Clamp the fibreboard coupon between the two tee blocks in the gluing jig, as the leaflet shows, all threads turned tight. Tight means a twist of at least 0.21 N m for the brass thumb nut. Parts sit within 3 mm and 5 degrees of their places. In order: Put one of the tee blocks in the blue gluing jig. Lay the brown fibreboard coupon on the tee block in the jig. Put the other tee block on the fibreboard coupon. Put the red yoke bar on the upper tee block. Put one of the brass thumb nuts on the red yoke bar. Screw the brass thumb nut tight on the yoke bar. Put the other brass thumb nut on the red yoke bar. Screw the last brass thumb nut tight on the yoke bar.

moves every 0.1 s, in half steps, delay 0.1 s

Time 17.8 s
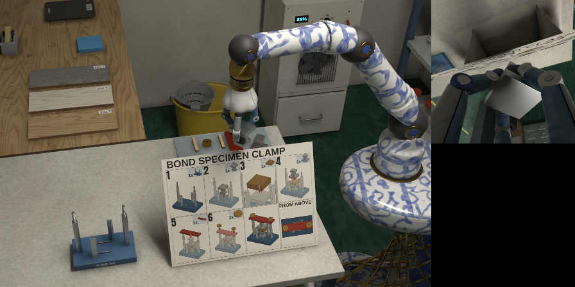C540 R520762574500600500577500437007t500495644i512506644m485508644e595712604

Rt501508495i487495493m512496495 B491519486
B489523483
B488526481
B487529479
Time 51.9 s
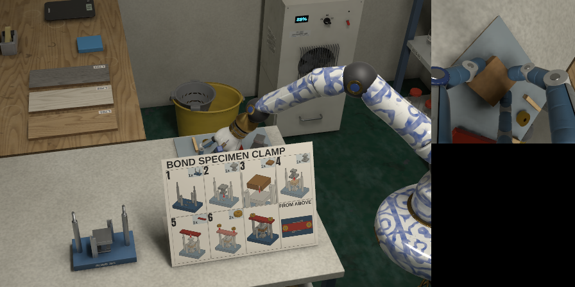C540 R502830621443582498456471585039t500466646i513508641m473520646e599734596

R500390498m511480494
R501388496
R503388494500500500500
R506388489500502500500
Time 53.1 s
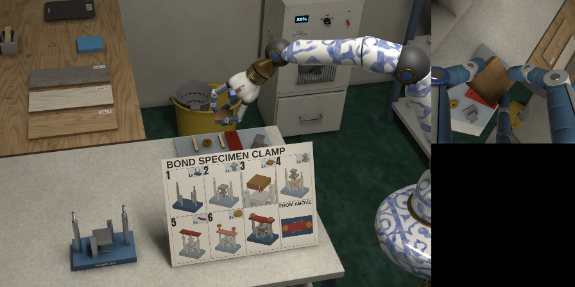C540 R511768602443582506467471590040t500466647i513508641m470519647e621707571

R546472401498518500500
R547482397498518500500
R547490393498518498500
R547496395498518498500
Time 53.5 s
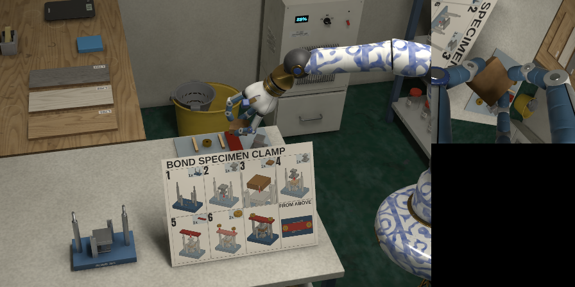C540 R521762582444582513479471594040t500466647i513508641m470518647e634700562

R547502397500518500500
R545504403500518500500
R535502423498514500500
R524502448498510500500
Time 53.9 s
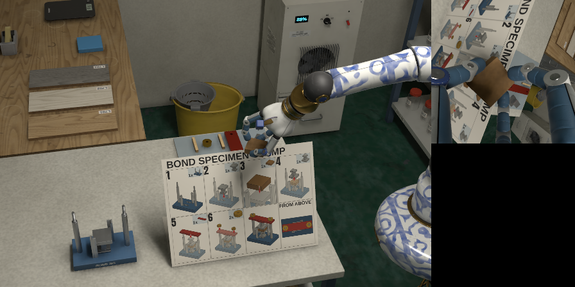C540 R531762562446582520492471595040t500466647i513508641m470518647e644697557

R514500472500506498500
hold
hold
hold
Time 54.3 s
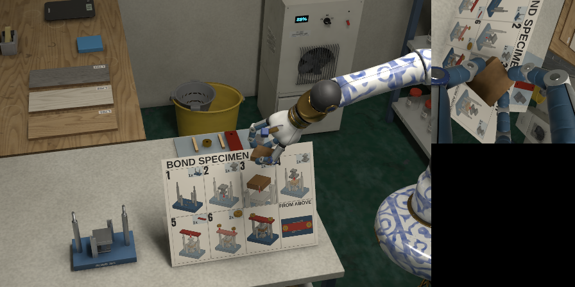C540 R533762557447582522495471595040t500466647i513508641m470518647e646697556

hold
R500500500 B500502498
B500506495
B500511491
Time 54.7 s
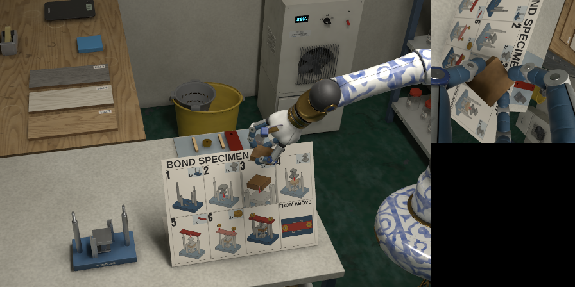C540 R533762557447582522495471596040t500466647i513508641m470518647e646697556

B500516486
B501520482
B501525478
B501529475
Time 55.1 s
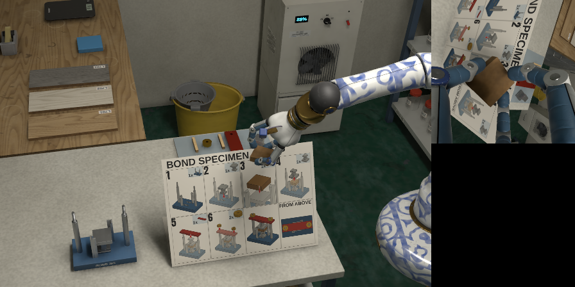C540 R533762556448582525499471596040t500466647i513508641m470518647e645697551

B501533471
B501537468
B501540464
B502543462
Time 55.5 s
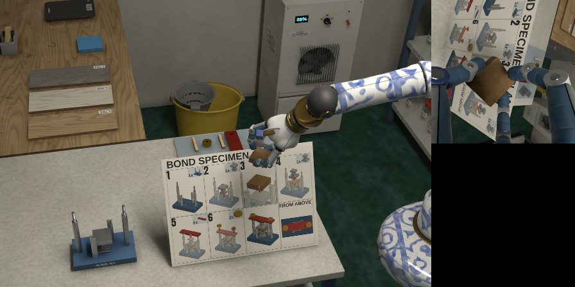C540 R533762555450582529508471595040t500466647i513508641m470518647e644697540

B502547459
B502550457
B502552455
B503553453
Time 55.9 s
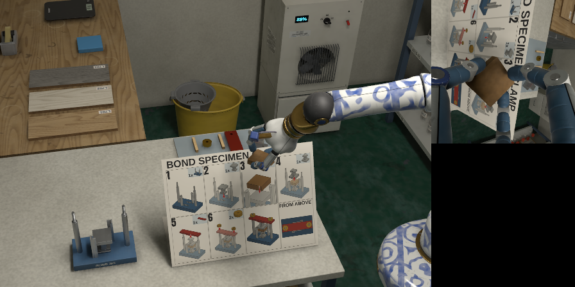C540 R533762552454582535519471594040t500466647i513508641m470518647e642697525

B503555452
B503556451
B503557450
B503557450
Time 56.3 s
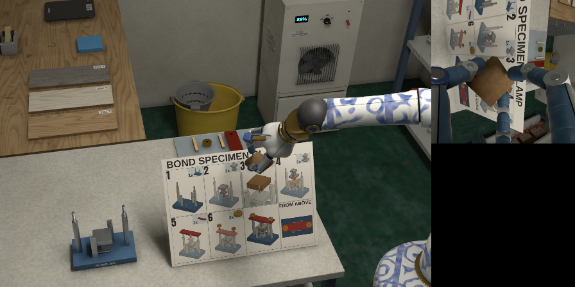C540 R532762550460582541532471590040t500466647i513508641m470518647e636697508

B502557450
B502556450
B503556451
B503555452
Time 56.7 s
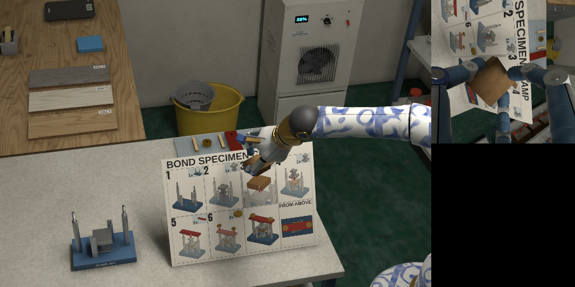C540 R531762547466582546545471584040t500466647i513508641m470518647e628697491

B503553454
B502551456
B502548457
B502546459
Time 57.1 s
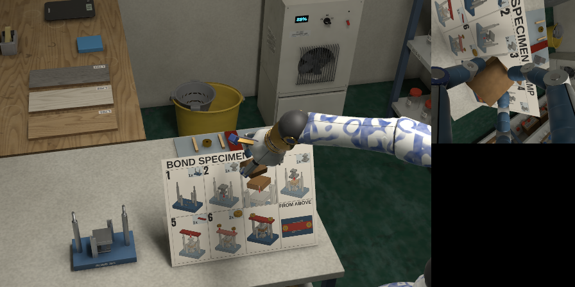C540 R529762545473582551556471578040t500466647i513508641m470518647e617697476

B502543463
B501540466
B501536469
B501532472
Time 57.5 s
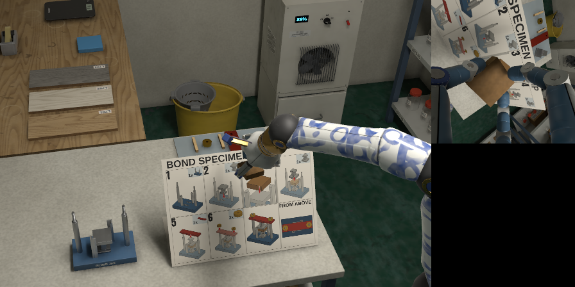C540 R527762544478582553564471571040t500466647i513508641m470518647e608697465

B501527475
B501523479
B501519483
B500515487
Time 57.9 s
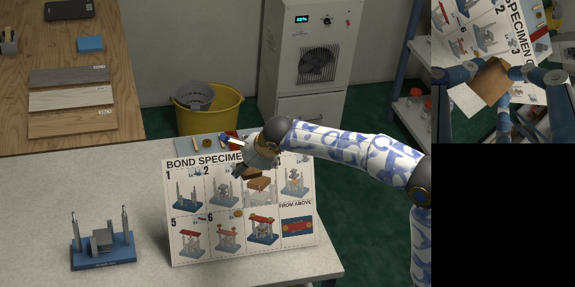C540 R527762543482582555569471567040t500466647i513508641m470518647e601697458

B500510492
B500505496
B502504499
B506510500
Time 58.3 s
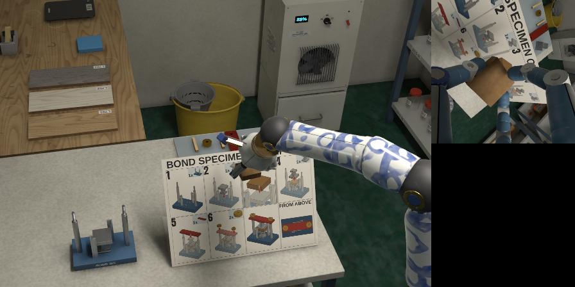C540 R526762543483582555570471565040t500466647i513508641m470518647e598697456

B512520500
R494502499500500500500 B518530499
B524539499
B528546499
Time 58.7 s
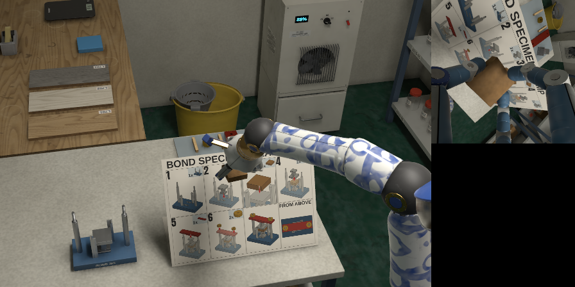C540 R515762541483582555570471565040t500466647i513508641m470518647e589697454

R498500500 B531552499
B534556499
B535558499
B535558499
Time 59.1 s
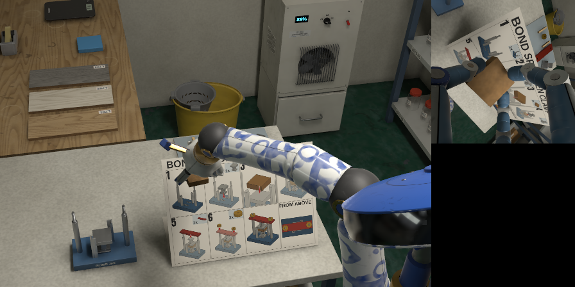C540 R490762536483582555570471565040t500466647i513508641m470518647e565697450

B534556499
B532552499
B528546499
B523539499
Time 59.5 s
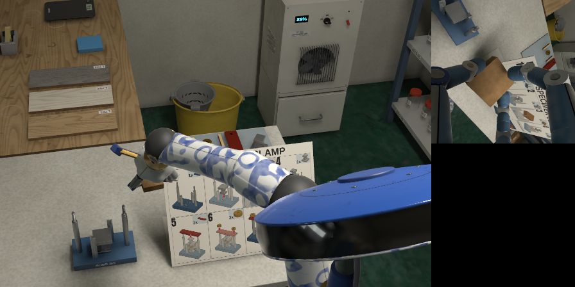C540 R464762531483582555571471565040t500466647i513508641m470518647e538697445

B517530500
B511519500
B506509500
hold
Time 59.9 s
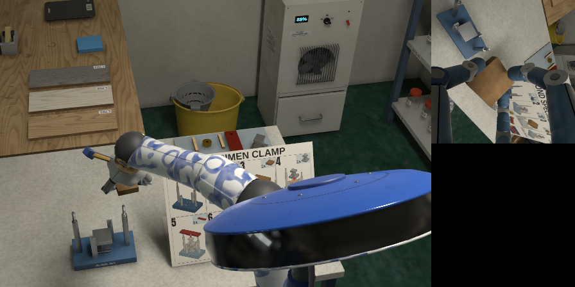C540 R452762529484582555571471564040t500466647i513508641m470518647e524697442

hold
hold
R488516508500502500500
R474536517500504498500
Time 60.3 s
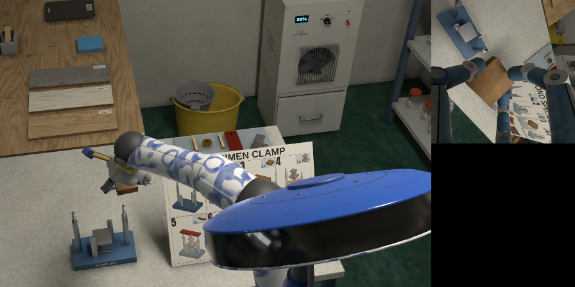C540 R452762529483582555571471564040t500466647i513508641m470518647e523697442

R456558528500506498500
R447572532500508498500
R444582536500508498500
R446588534500508498500
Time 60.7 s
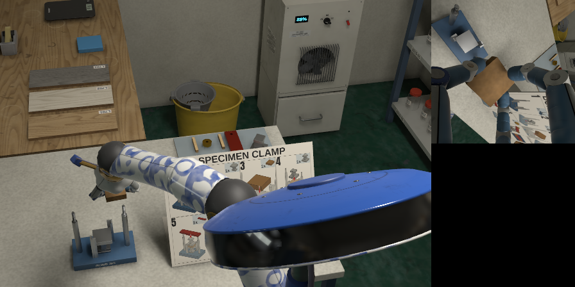C540 R443775535488582556573470561040t500466647i513508641m470518647e511701446

R453594530500506498500
R461598525500506500500
R472598519502504500500
R481596513502502500500
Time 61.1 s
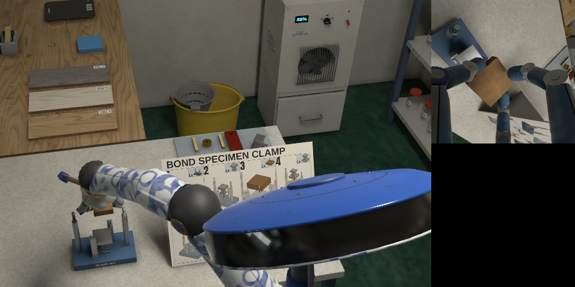C540 R434795541492583556576469557040t500466647i513508641m470518647e494711452

R491578504
R498554502
R502526500
R502510500
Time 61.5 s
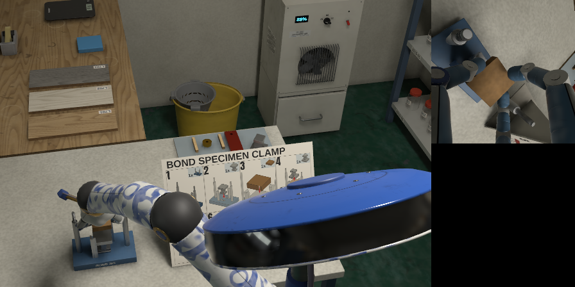C540 R432809542492582556576468556040t500466647i513508641m470518647e486718454

hold
hold
R500498500
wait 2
R498506500500502500500
R494514501500504502500
